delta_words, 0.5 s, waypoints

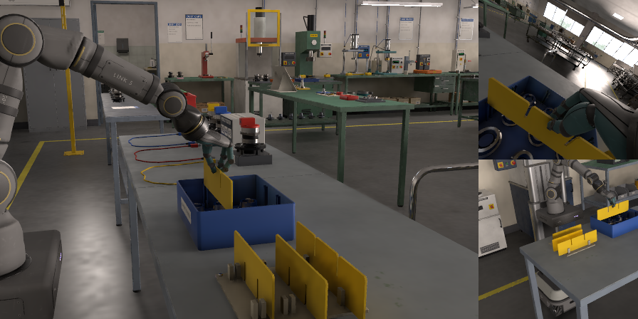R -54 270 1157, -3 96 29, 97 -5 26, 0, tips 13 33 105, 18 45 106, 3 45 106. Base. Camera 416, 0 21 98, 100 1 0

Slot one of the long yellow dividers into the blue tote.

R left 1 down 40 near 1 tipaway 1 tipright 1 open 1t501510497i499493498m501497499 B500500500
